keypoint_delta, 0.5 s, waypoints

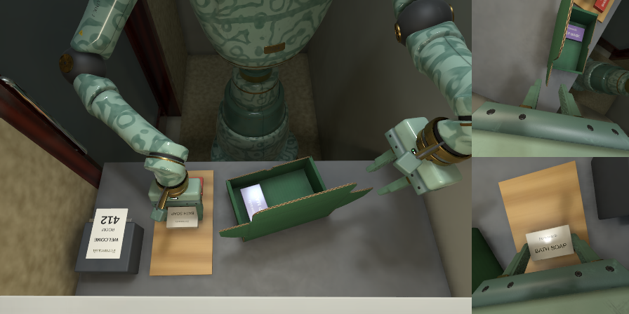R -152 720 187, 0 95 -30, -100 -1 -2, 78. L 255 506 198, -27 96 -3, -27 -5 96, 35. Base. Camera 1597, -2 90 44, 100 2 0

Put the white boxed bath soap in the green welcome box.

R500459500496501500505501500 L500500500 B500500500
